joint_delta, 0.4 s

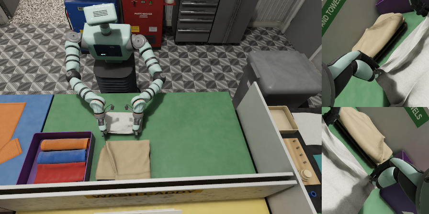R joints 92 14 -56 46 65 -76 66, 712 31 849, 1 1 -100, 99 13 1, 0, tips 13 34 102, 17 46 104, 3 48 104. L joints 70 43 -36 73 68 -83 54, 706 221 846, 1 0 -100, -100 7 -1, 0, tips 13 -35 103, 18 -48 105, 3 -48 104. Torso joints 160. Base. Camera 1296 312 1953, -58 5 -81, 2 100 5

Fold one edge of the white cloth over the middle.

R477559494669503407612499t500504499i500496499m500498500 L471544512615514452570499t500496499i500505499m500502499 B500500500
